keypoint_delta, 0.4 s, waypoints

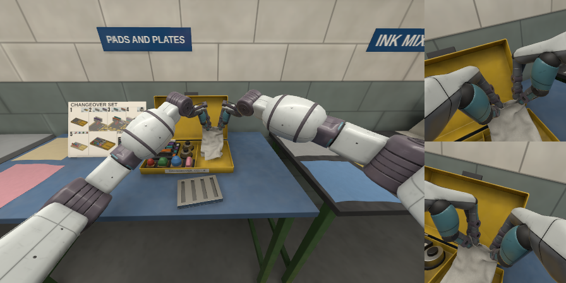R 45 305 742, -37 90 22, -6 -26 96, 0, tips 18 42 153, 27 56 152, 6 60 153. L -24 309 741, 37 90 22, -7 26 -96, 0, tips 18 -45 152, 31 -57 153, 5 -60 154. Base. Camera 1302, 0 48 88, 100 0 0

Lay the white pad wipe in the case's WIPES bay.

R498578396501493529500488527t506525490i502488495m500493496 L499573395500493531500488529t506475490i497514493m502509495 B500500500
